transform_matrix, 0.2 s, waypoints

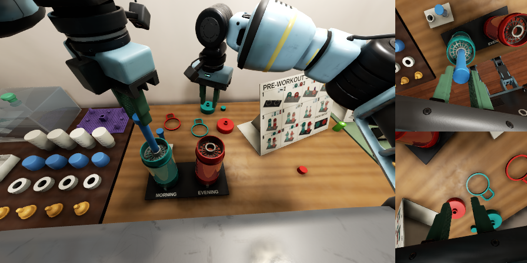R 538 -63 231, 0 0 -100, 50 87 0, 32. L 368 99 340, 1 0 -100, -57 -82 0, 26. Base. Camera 176 -4 517, 63 -4 -77, -6 -100 0
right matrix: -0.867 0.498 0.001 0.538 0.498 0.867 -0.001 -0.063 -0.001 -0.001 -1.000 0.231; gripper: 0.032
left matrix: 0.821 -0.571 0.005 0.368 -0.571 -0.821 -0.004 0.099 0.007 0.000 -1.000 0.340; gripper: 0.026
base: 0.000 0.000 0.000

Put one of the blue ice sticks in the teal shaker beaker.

right matrix: -0.867 0.498 0.000 0.538 0.498 0.867 -0.001 -0.063 -0.001 -0.001 -1.000 0.231
left matrix: 0.821 -0.571 0.005 0.368 -0.571 -0.821 -0.004 0.099 0.006 0.001 -1.000 0.310; gripper: 0.016
